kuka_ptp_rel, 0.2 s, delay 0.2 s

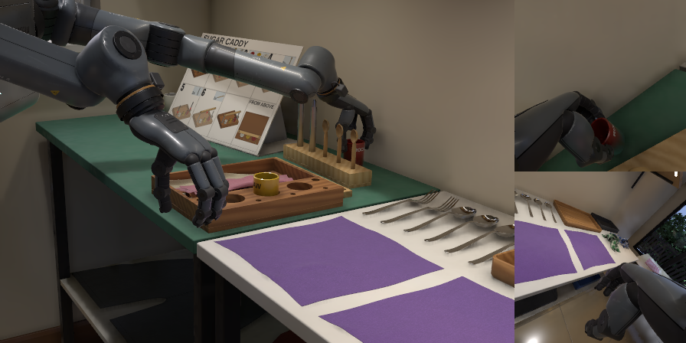R joints 105 110 -124 136 48 -56 85, 507 -369 946, 0 -1 -100, 91 -41 1, 55, tips 16 11 124, 27 82 125, 6 83 125, -16 83 121. L joints 66 41 -67 49 45 -59 69, 793 353 858, 3 2 -100, -81 -59 -4, 42, tips 16 -17 123, 26 -75 124, 6 -76 125, -13 -41 58. Torso joints 600. Base. Camera 646 -1252 1264, -5 96 -29, 100 6 2

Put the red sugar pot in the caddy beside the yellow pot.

R: PTP_REL {A1 0.02, A2 -0.06, A3 0.02, A4 0.00, A5 0.02, A6 -0.05, A7 0.03}
R: GRIP(55.8)
L: PTP_REL {A1 1.52, A2 1.97, A3 1.73, A4 2.72, A5 0.77, A6 -3.31, A7 -1.28}
L: GRIP(27.3)
